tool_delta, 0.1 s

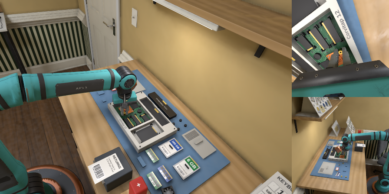R -53 692 634, 0 100 0, -95 0 -31, 13. Base. Camera 743, 6 67 74, 100 -8 0

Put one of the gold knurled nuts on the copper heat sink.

R499502502500500567496 B500500500
